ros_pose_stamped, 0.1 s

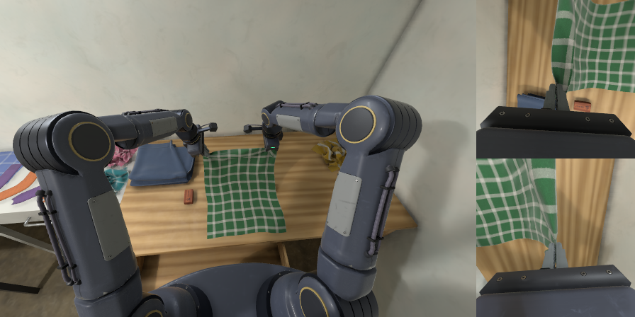R 600 -186 1025, 26 -5 -96, 97 0 26, 2. L 600 72 1026, 25 -26 -93, -97 0 -26, 2. Base. Head -6 49. Camera 68 -8 1596, 65 -6 -76, -10 -100 0
right_pose: {position: {x: 0.6002, y: -0.1857, z: 1.0247}, orientation: {x: 0.704, y: 0.698, z: 0.073, w: 0.111}}
right_gripper: {position: 0.0022}
left_pose: {position: {x: 0.6001, y: 0.0724, z: 1.0259}, orientation: {x: 0.683, y: -0.707, z: 0.183, w: 0.003}}
left_gripper: {position: 0.0024}
base: {forward: 0.0000, left: 0.0000, turn_left: 0.000}
head: {pan: -0.098, tilt: 0.851}

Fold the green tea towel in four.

right_pose: {position: {x: 0.5986, y: -0.1856, z: 1.0243}, orientation: {x: 0.704, y: 0.698, z: 0.072, w: 0.111}}
right_gripper: {position: 0.0011}
left_pose: {position: {x: 0.5989, y: 0.0726, z: 1.0256}, orientation: {x: 0.684, y: -0.707, z: 0.183, w: 0.002}}
left_gripper: {position: 0.0005}
base: {forward: 0.0000, left: 0.0000, turn_left: 0.001}
